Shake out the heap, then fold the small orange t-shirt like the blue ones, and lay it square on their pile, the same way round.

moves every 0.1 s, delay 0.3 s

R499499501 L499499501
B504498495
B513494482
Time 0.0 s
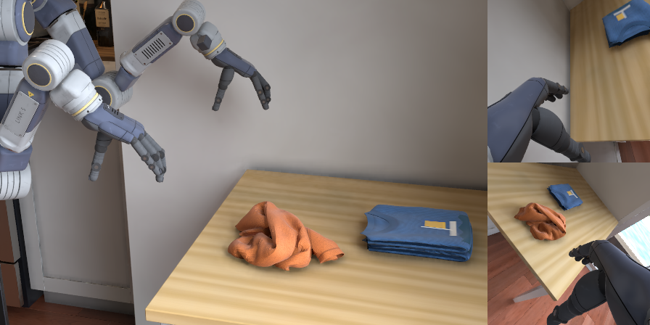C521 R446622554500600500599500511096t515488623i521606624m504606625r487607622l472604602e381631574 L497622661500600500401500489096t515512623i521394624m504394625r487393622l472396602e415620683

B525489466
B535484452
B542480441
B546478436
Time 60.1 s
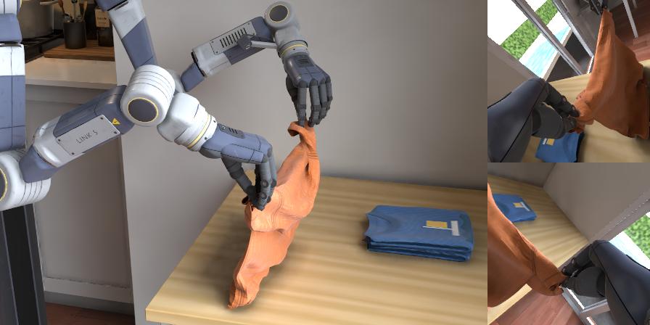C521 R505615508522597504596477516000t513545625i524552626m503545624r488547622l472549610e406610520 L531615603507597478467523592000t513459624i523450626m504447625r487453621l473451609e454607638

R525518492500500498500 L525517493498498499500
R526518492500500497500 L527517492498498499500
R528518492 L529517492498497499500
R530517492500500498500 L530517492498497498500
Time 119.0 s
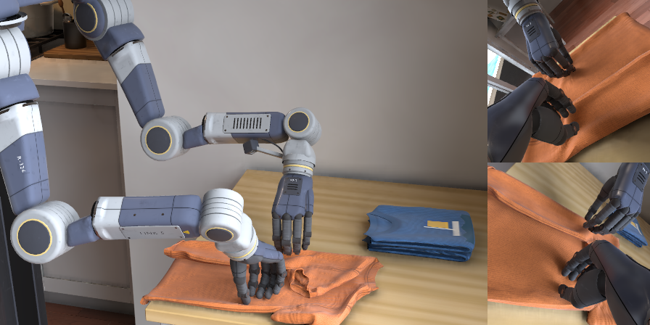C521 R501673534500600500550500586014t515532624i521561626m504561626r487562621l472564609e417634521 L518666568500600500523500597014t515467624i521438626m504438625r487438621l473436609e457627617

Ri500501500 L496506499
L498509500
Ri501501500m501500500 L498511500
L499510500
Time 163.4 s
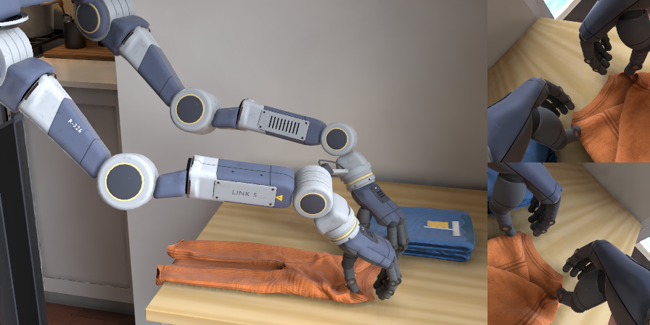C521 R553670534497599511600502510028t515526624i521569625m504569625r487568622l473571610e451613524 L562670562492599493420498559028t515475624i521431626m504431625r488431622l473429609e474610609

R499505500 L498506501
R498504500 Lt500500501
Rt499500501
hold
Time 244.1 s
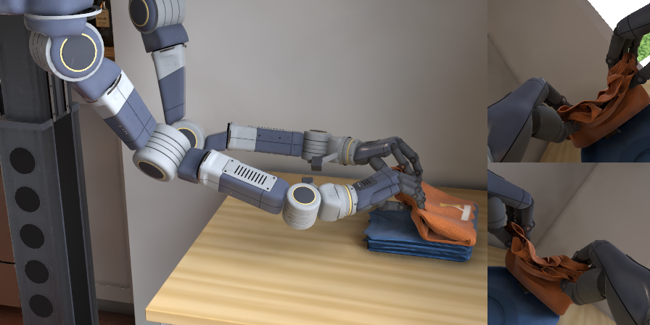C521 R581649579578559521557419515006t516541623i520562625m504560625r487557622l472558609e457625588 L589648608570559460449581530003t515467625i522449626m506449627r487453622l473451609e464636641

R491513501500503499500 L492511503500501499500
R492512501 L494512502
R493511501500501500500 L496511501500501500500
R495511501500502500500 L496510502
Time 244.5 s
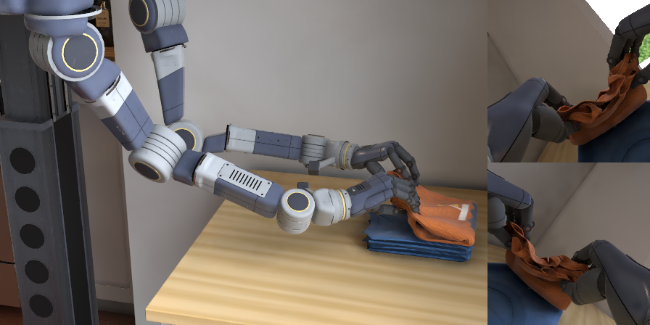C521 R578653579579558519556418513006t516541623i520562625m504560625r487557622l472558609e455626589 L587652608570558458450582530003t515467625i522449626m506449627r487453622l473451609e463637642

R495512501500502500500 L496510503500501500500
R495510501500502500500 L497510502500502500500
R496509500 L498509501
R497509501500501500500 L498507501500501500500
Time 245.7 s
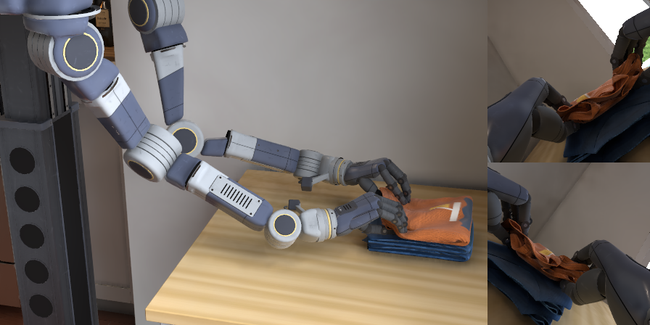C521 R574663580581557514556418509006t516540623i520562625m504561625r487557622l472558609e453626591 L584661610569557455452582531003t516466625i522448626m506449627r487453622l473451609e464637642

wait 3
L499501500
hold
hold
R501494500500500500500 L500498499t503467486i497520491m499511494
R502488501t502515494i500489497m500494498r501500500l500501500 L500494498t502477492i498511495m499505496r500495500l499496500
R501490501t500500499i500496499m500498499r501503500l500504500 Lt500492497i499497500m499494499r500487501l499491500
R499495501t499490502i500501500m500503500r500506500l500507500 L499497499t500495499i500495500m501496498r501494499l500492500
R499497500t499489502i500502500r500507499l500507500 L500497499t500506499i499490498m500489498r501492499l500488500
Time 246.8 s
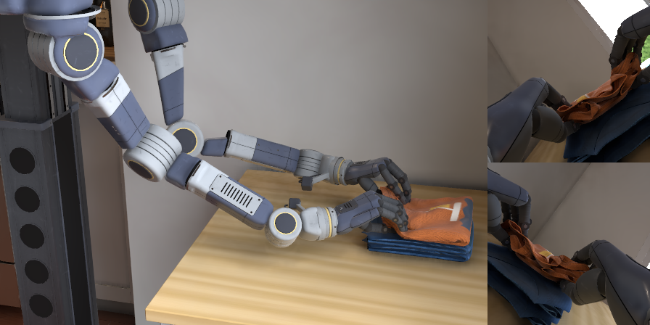C521 R575662580581557514556418509006t516540623i520562625m504561625r487557622l472558609e453626591 L584661610569557455452582531003t515466625i521448626m504449627r487453622l473451609e464637642

R500497500t500490501i501503500m500504500r500505500 L500497499t500502500i499497498m500495499r500497499l500495500
R501497500t500493500i500504500m500504500r500504500l501504500 L500497499t500509499i499490497m500489499r500492500l500491500
R501497500t500498500i500503500 L500497499t500504500i500496500m500496500r500493500l500495500
R501497500t500498500i500504500m500504500r500504500l500505500 L501497498t500507500i501494501m500494501r500491500l500492500
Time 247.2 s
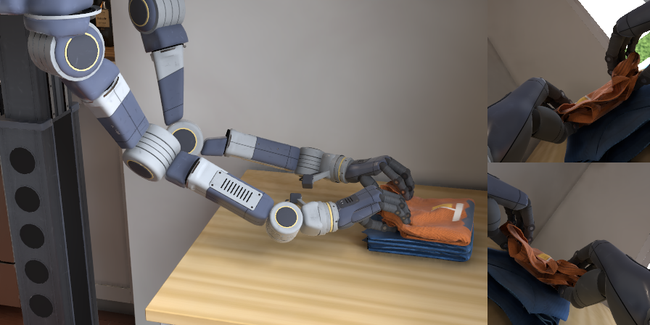C521 R575660581581557514557418509016t515532624i521563625m504563625r487563622l472564609e452626592 L584660609568558455452582532009t515465625i521441626m504442625r488444621l472441609e463637642

R501496500t500498500i500504500m500503500r500504500 L501497499t500505500i501496501m500496501r500492500l500494500
R500496500t500496500i500505500m500504500r500505500l500505500 L500497499t500505500i500496500m500495500r500494500l500494500
R500497500t500497500i500503500r500503500 L500497499m500497500l500497500
R500497501t500496500i500504500m500504500r500504500l500504500 L500497498t500504500i500496500m500496500r500496500l500496500
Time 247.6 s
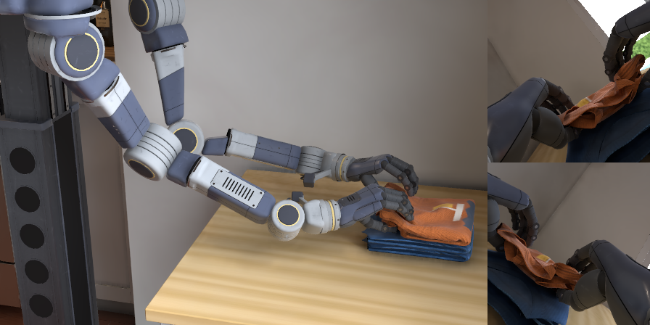C521 R576659581581557514557418509027t515526625i521568625m504568625r488568622l472570609e452625592 L585659609568558455452582532026t515474624i521432625m504432625r488433621l472430609e464637642

R501497500l500503500 L500497499t500504500i500496500m500496500r500496500l500496500
R501497500t500495500i500504500m500505500r500504500l500505500 L500496499t500505500i500495500m500496500r500495500l500495500
R500497500t500497500m500503500l500503500 L500496499t500504500m500497500
R500497500t500495500i500505500m500505500r500505500l500505500 L500497499t500505500i500496500m500496500r500496500l500496500
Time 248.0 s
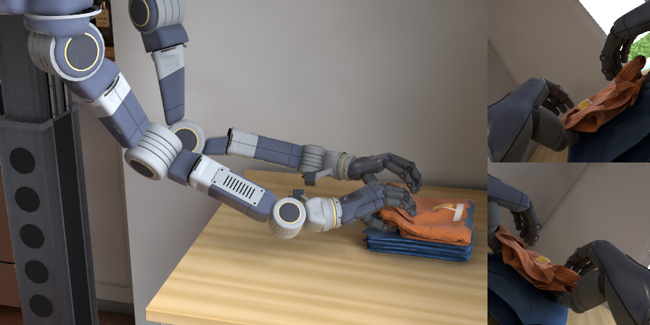C521 R576658581581557514556418509035t515522625i521572625m504572626r487572622l472574609e453625592 L585658608568558455452582531034t515478624i521428625m504428625r488428621l472426609e464637642

R500497500t500497500i500503500m500503500r500503500l500503500 L500497499i500497500r500497500l500497500
R501497500t500495500i500505500m500505500r500505500l500505500 L500497499t500504500i500496500m500496500r500496500l500496500
R501497500i500503500m500503500r500503500l500502500 L501497499t500503500i500496500m500497500r500497500l500497500
R500497500t500495500i500505500m500505500r500505500l500504500 L501497499t500505500i500495500m500495500r500495500l500496500
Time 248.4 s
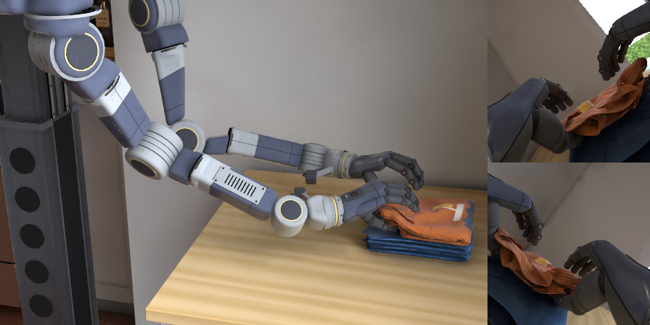C521 R577657581581557514556418509044t515517625i521576625m504577626r487577622l472579609e453625592 L586657608568558455452582532045t515483624i521423625m504423625r488422621l472420609e464637642

R500497500i500503500m500503500r500503500 L500497499r500497500
R500497500t501495500i500505500m500505500r500505500l500505500 L500496499t500505500i500496500m500495500r500495500l501498500
R500497500 L500496498m500497500r500497500l500497500
R501496500t500495500i500505500m500505500r500505500l501502500 L500497499t500505500i500495500m500496500r500495500l500497500
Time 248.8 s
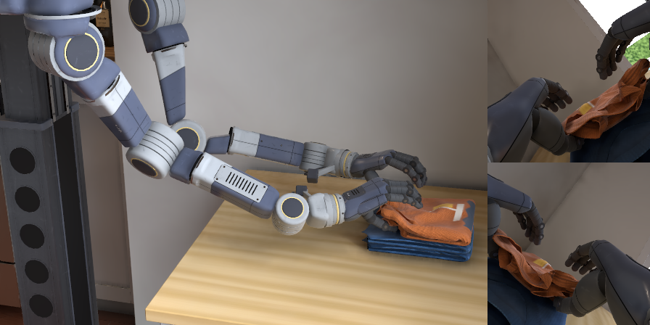C521 R578656581581557514557418509054t514512625i521581625m504582626r487582622l472584609e454625592 L587656608568558455452582532054t515488624i521418625m504418625r488418621l472415609e465636641

R501496500l500503499 L500497499t500503500i500497500r500497500l500497499
R501497500t500495500i500505500m500505500r500505500l500504498 L501497499t500505500i500495500m500495500r500495500l500496498
R500497500i500503500 L500497499
L499498499
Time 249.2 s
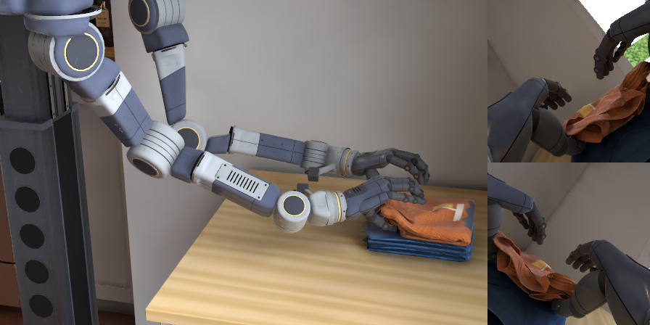C521 R579655581581557514557418509066t515506625i521588625m504588626r487588622l472589609e454624592 L587655607568558455452582532066t515494624i521412625m504413625r488412621l472411609e465636641

hold
R499499500 L499499500
hold
hold
hold
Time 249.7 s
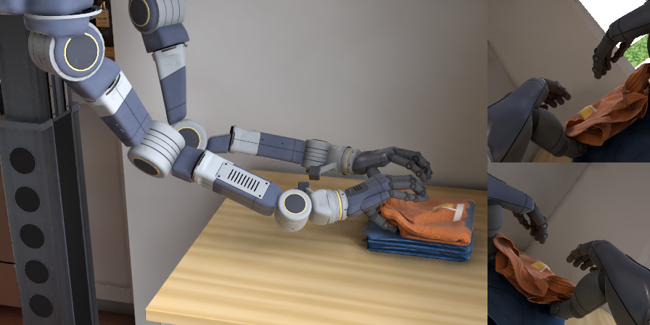C521 R579654581581557514556418509074t515502625i521591625m504592626r487592622l473590609e454624592 L588654607568558455452582532074t515498624i521409625m504409625r488408621l473411609e466636641

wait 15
R497499498 L499499502
R496499495 L499499505
R495499493 L499499508
R494500491 L498499509
R492500490 L498499510
R492499490 L499499511
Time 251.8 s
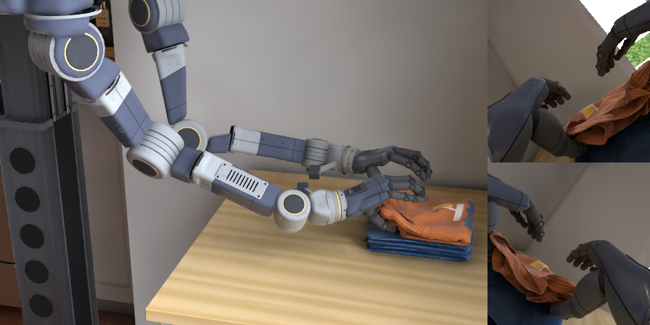C521 R578654580581557514556418509074t515502625i521591625m504592626r487592622l473590609e454625592 L588654609568558455452582531074t515498624i521409625m504409625r488408621l473411609e466636641

R492499490 L499499512
R492499489 L498499512
R493499489 L498499512
R493499489 L499500512
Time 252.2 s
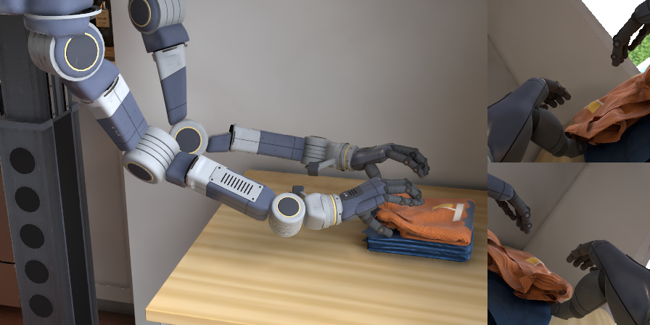C521 R576654576581557514556418509074t515502625i521591625m504592626r487592622l473590609e452627590 L587654613568558455452582532074t515498624i521409625m504409625r488408621l473411609e466636643

R493500490 L499500511
R493500491 L499499510
R494500492 L499499508
R495499494 L499499506
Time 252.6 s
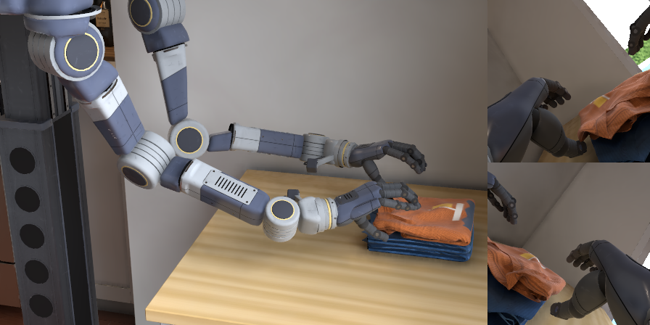C521 R573654572581557514557418509074t515502625i521591625m504592626r487592622l473590609e449628588 L587654618568557455452582532074t515498624i521409625m504409625r488408621l473411609e466637644

hold
hold
hold
hold
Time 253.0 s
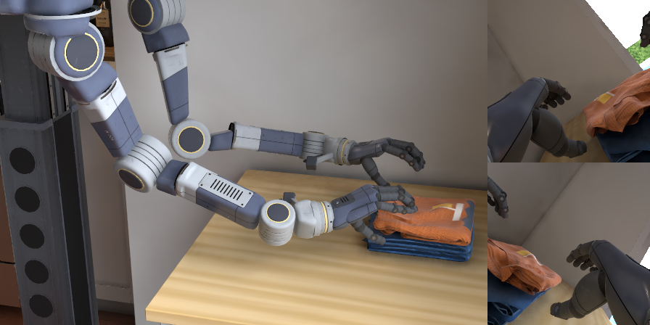C521 R571654568581557514557418509074t515502625i521591625m504592626r487592622l473590609e448630587 L587654622568558455452582531074t515498624i521409625m504409625r488408621l473411609e466637645

R498495500499501501500 L498495500501500501500
R498489500499502503500 L497489500502500502500
R497485501500502504500 L497484500502499503500
R496483501500502504500e495499504 L497482500502499503500
R497483500499503503500 L497483500502499503500
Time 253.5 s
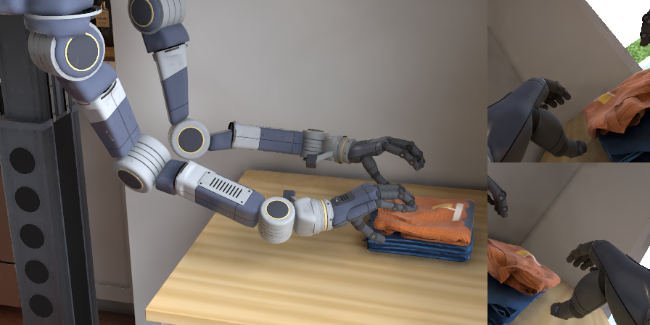C521 R571653568580559513558419509074t515502625i521591625m504592626r487592622l473590609e447630587 L587653622568559456451581532074t515498624i521409625m504409625r488408621l473411609e466637645

R499484500499503503500 L498485499502499503500
R502487503500502505500 L500487496503499504500
R506488504500503507500 L502488493503499505500
R510488505500504507500 L505489490503499506500
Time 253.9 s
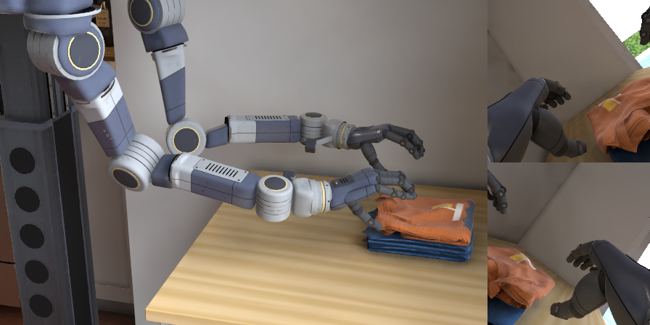C521 R570646568577563509563422508074t515502625i521591625m504592626r487592622l473590609e444630589 L586646622565563459446577534074t515498624i521409625m504409625r488408621l473411609e464637646

R513489506499504506500 L507489488503499506500
R516491508499504506500 L507490486504499505500
R516492508500504507500 L507490486504499505500
R513493507499504507500 L506492487504499506500
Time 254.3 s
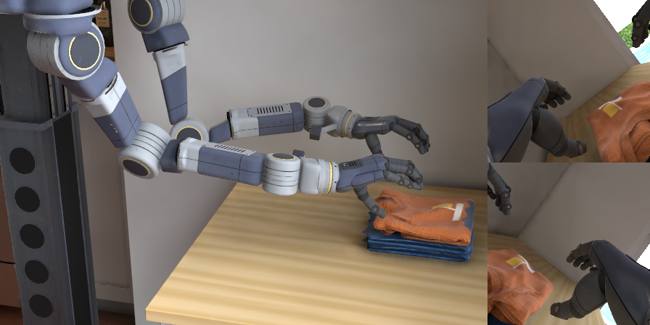C521 R573641570571570506570429505074t515502625i521591625m504592626r487592622l473590609e448626594 L588641619560570463440571537074t515498624i521409625m504409625r488408621l473411609e466637645

R510494506499504506500 L505494490503499505500
R505496503500503504500 L502496495502499503500
hold
hold
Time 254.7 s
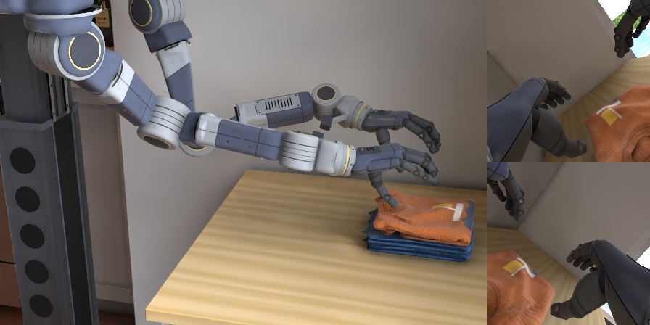C521 R580638573564577501577436501074t515502625i521591625m504592626r487592622l473590609e457614603 L591638614554578468433563540074t515498624i521409625m504409625r488408621l473411609e472634640

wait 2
R499499500
Lt505497501i500497500m500499500
Lt532479500i501488498m500489501r500496500l499496499
Lt553453487i503468488m500470497r499486498l497491496
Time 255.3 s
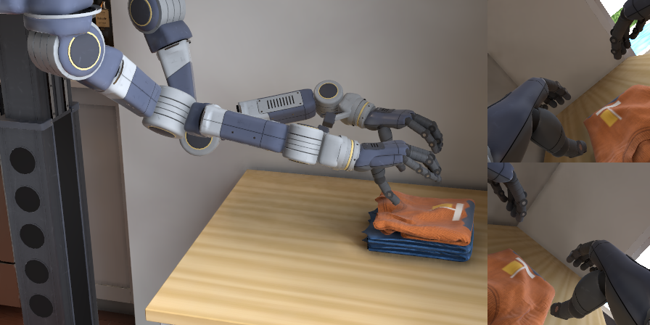C521 R581638574562579500579438499074t515502625i521591625m504592626r487592622l473590609e460609606 L592638613553579469432562540074t515498624i521409625m504409625r488408621l473411609e473633639

Lt550431468i504461480m501457489r497466491l492480489
Lt516424454i504468480m501454479r496460483l489474483
Lt487442462m501473484r496469483l490477482
Li501491491r498485489l494485485
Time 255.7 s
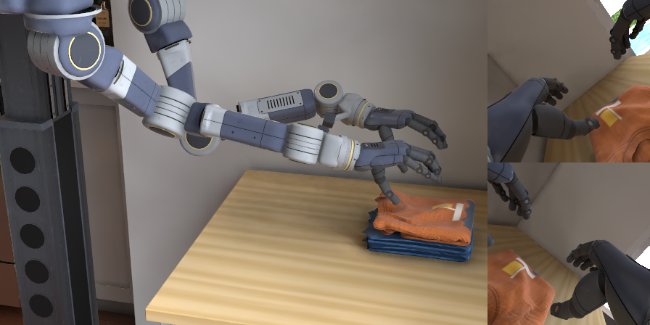C521 R581638574562579500579438499074t515502625i521591625m504592626r487592622l473590609e460609606 L592638613553579469432562540069t548478624i522394622m504395626r487402621l473408608e473633639

Lt491491494i501494493m500494493r499492492
Lt494497499m500495495r500494494
Rt505503500i500504500
Rt532521499i501515497m500510500r500504500l499504499 Li500499500l499497496
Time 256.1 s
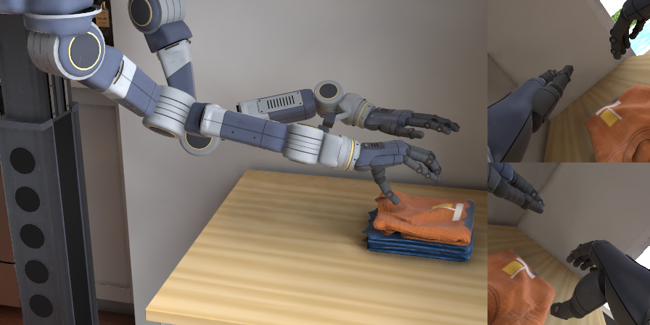C521 R581638574562579500579438499074t515502625i521591625m504592626r487592622l473590609e460609606 L592638613553579469432562540028t561400576i526361602m505352607r483361603l462382591e473633639

Rt553546487i503529490m500531497r499519497l498506498
Rt549568468i504537481m501544489r497530492l493519490 Lt500499499
Rt516576455i504533478m501546478r496543479l489529480
Rt487559461m501526484r496533480l490525479
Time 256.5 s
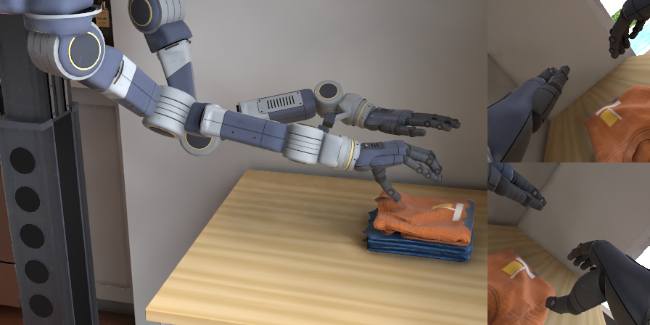C521 R581638574562579500579438499071t536513625i522601624m503598626r487595622l473591609e460609606 L592638613553579469432562540030t555397575i527356596m505347602r483355597l461380589e473633639

Rt479532480i502512489m500511491l493516484
Rt491509494m500506495r499506494l497505494 Lt501500500
Rt494503499m500505495l499503496
R499503499 L499503498t499500500
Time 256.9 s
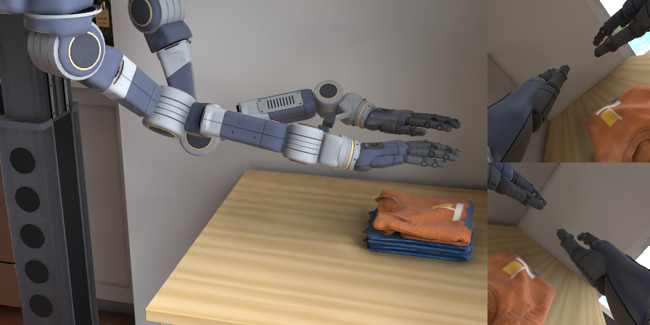C521 R581638574562579500579438499035t570592581i526638602m504647608r483639604l463617592e460609606 L592638613553579469432562540029t556396574i527357597m505347602r483355597l461380589e473633639

R500511498500500502500 L499511495501500501500t497499500
R501519497500500503500 L500520491502500503500t496499500e501499495
R502525497500500502500 L501526489t499500500e501499495
R503529497500500502500 L501529488501500502500
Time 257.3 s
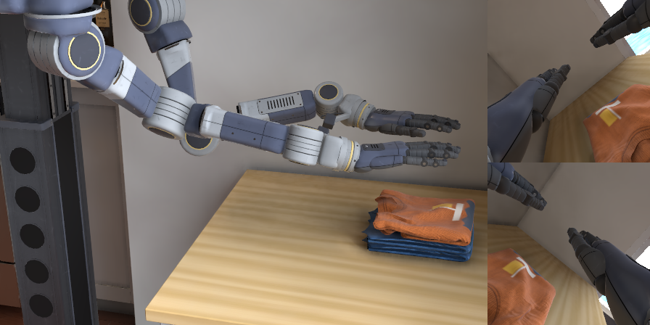C521 R581639574561579500579439499030t556603575i527644597m504653602r482645598l461621588e460610606 L592639613553579469432561540030t557396574i527357597m505347602r483355597l461380588e473633639

R503532496500500503500 L501531488501500502500
R502532497500499503500e504510483 L501531487501500502500t501500500
R502531497500500502500e504510482 L501531489502500502500
R501529498500500502500 L500528491502500502500
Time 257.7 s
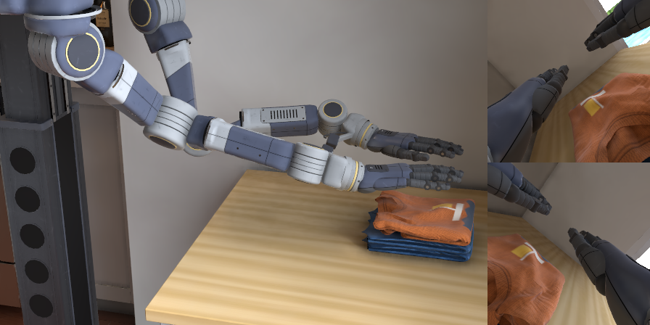C521 R582651572558582500582442499030t555604575i527644597m504653602r482645598l461621588e461613601 L592651608550582471429558541029t555396574i527357597m505347602r483355597l461379588e473633637

R500525499500500503500 L500525494501500502500
R500520499 L500521497501500502500
R500516500 L499516499
R499514500 L499513499
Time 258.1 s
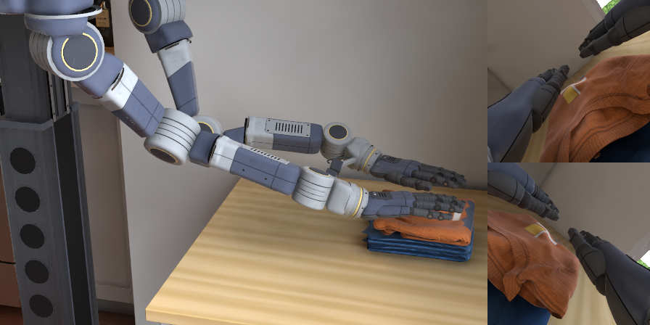C521 R583664571555584500584445499030t555604575i527644597m504653602r482645598l461621588e462618593 L593664604547584473428555542029t555396574i527357597m505347602r483355597l461379588e474632637

R499512500 L499512500
R499511500 L499512500
R498511500 L499511500
R499509500 L499510500
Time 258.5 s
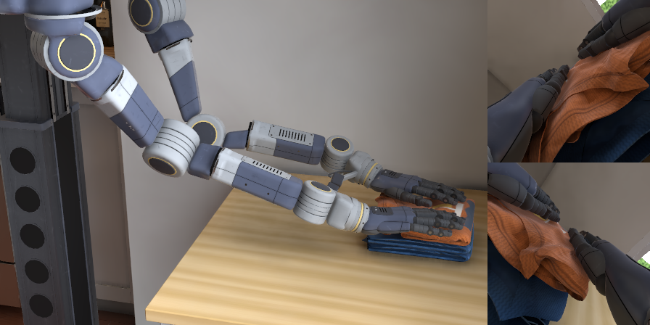C521 R584673571553585500585447499030t555604575i527644597m504653602r482645598l461621588e462622587 L593673603546585473427553543029t555396574i527357597m505347602r483355597l461379588e476632638

R498509499t501501499e500506484 L499509500
R498508499 L498508500
R498508500l499502497 L498508500
R498508499t500500501 L499509500
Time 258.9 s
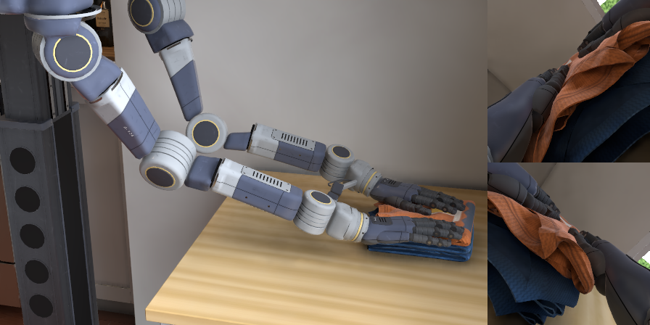C521 R584677571553585500585447499030t555604575i527644597m504653602r482645598l461621588e461626580 L593677603546585473427553543029t555396574i527357597m505347602r483355597l461379588e477632639

hold
Lt501501501
Rt499499502
Rt498500502
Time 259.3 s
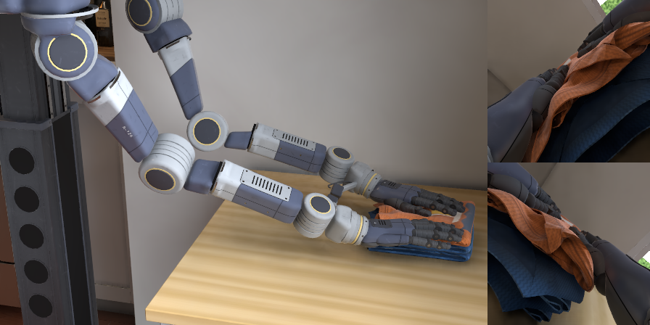C521 R584679572554584501584446499029t556605573i527644597m504653602r482645598l460621588e462626576 L593678603546585473427553543029t555396574i527357597m505347602r483355597l461379588e479631639

Rm500500501
Rt498500502
Rt500499502
Rm500500499
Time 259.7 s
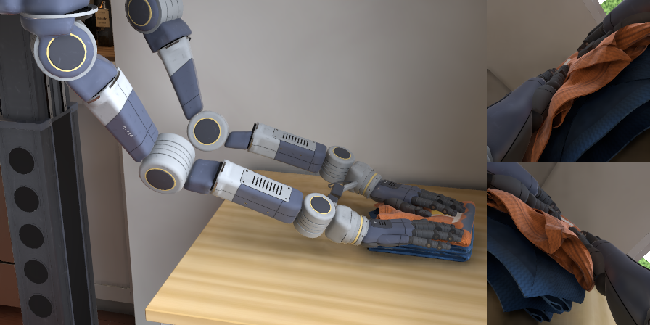C521 R584679572554584501584446499030t556604574i527644597m504654601r482645598l460621588e462626576 L593678603545585473426553543029t556396574i527357597m505347602r483355597l461379588e479631639

Rt497500501m500501498
R498501497t498500501e497501505 L498504499
R498496497t500499501m500501498e497497515 L498499500
R498489499m500501497e498493523 L498492500
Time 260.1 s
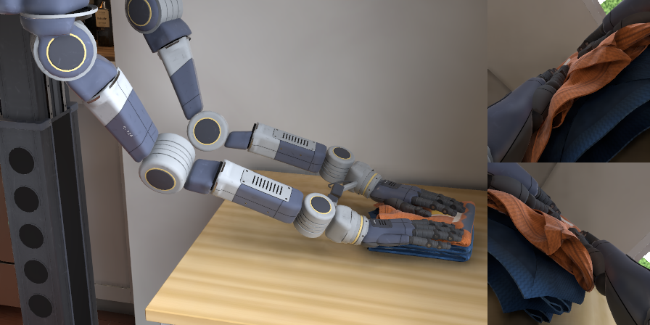C521 R584679572554584501584446499030t556604575i527644597m504653603r482645598l460621588e462626576 L593678603545585473426553543029t556396574i527357597m505347602r483355597l461379588e479631639

R497482500e499491523 L498484500
R497477500t501500500m500503496e500489522 L497478500t499500500
R497474500m500503496 L497475500
R497476501t500501499m500503497 L497476500
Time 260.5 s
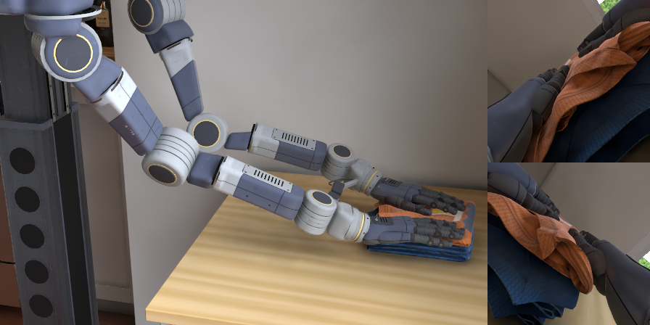C521 R584676571553585500585447499029t555603575i527644597m504651605r482645598l460621588e462624582 L594677603545585473426552543030t556397575i527357597m505347602r483355597l461379588e478632639

R498479501 L498478499
R496480500500499501500t501500499 L497480501t501500500
R493481500500498501500t499500500m500502498 L494481503
R486482501500498501500t501500500m500501499 L487482506501501501500
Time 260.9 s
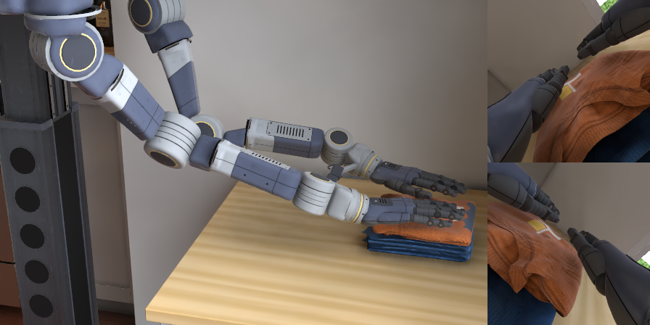C521 R584667571553584500584447499029t556604575i527644597m504652604r482645598l460621588e463619591 L593668603546585473427553543030t555396575i527357597m505347602r483355597l461379588e475632638

R479482502500498501500t499500500m500501499 L480481509
R473481502500498501500t500501500e486495519 L475480512501501501500
R468482502500498502500 L471481514
R465482503500498502500 L469482516501501501500
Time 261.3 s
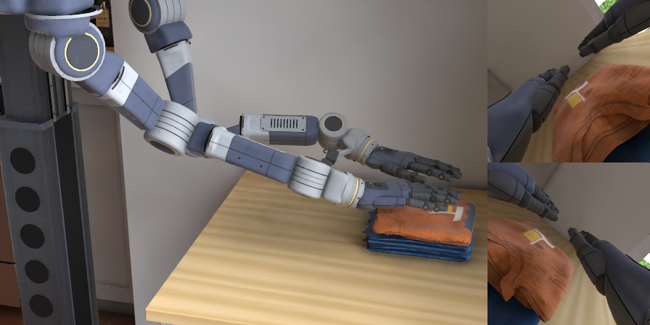C521 R580659572552585501585448501030t555604574i527644597m504655601r482645598l460621587e462615598 L590659604545585474427552544030t556396575i527357597m505347602r483355597l461379588e472633638

R463482502500498501500t501500500 L467483517501502502500
R463484502500497501500e476500512 L466484517
R463485503500497502500e477498512 L466485516500501501500
R465485503500498502500t497501500 L468486516500501502500
